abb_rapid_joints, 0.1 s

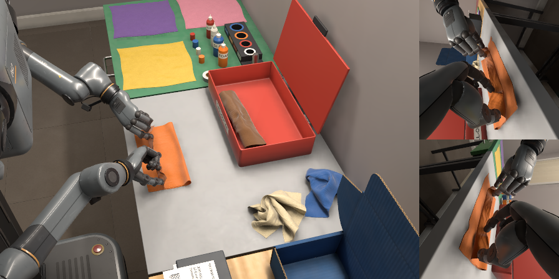R joints -16 43 -51 127 -20 -26 -16, 390 -59 34, 71 -4 -70, 17 98 12, 20, tips 17 21 123, 26 72 125, 6 44 75, -13 40 67. L joints -22 51 -39 131 10 -19 -41, 396 118 34, 70 -3 -71, -9 99 -13, 20, tips 17 -22 124, 26 -72 125, 6 -44 75, -13 -41 67. Torso joints 691. Base. Camera 300 -844 971, 20 67 -72, 96 -28 1
T_ROB_R: MoveAbsJ [-16.1,43.5,-50.8,126.5,-19.6,-26.0,-16.1], vmax, fine, tool0;
T_ROB_R: g_MoveTo 20.0;
T_ROB_R: Set_thumb [16.9,21.3,123.5];
T_ROB_R: Set_index [25.7,71.5,125.2];
T_ROB_R: Set_middle [5.6,44.0,74.7];
T_ROB_R: Set_ring [-13.1,40.4,66.6];
T_ROB_L: MoveAbsJ [-21.7,51.1,-39.2,131.3,10.4,-19.3,-40.9], vmax, fine, tool0;
T_ROB_L: g_MoveTo 19.7;
T_ROB_L: Set_thumb [16.9,-21.5,123.5];
T_ROB_L: Set_index [25.8,-71.6,124.8];
T_ROB_L: Set_middle [5.6,-43.9,74.7];
T_ROB_L: Set_ring [-13.1,-40.7,67.0];
Set_torso [691.0];
Set_base [0.0,0.0,0.0];

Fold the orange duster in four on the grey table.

T_ROB_R: MoveAbsJ [-16.4,43.8,-50.6,126.7,-19.6,-25.6,-16.1], vmax, fine, tool0;
T_ROB_R: g_MoveTo 20.1;
T_ROB_R: Set_thumb [16.9,21.2,123.3];
T_ROB_R: Set_index [26.0,71.5,125.2];
T_ROB_R: Set_ring [-13.3,40.5,66.4];
T_ROB_L: MoveAbsJ [-21.9,51.7,-38.9,131.4,10.7,-19.0,-40.9], vmax, fine, tool0;
T_ROB_L: g_MoveTo 19.0;
T_ROB_L: Set_thumb [16.8,-21.8,123.6];
T_ROB_L: Set_index [25.8,-70.7,124.9];
T_ROB_L: Set_middle [5.6,-43.8,75.1];
T_ROB_L: Set_ring [-13.4,-40.5,66.5];
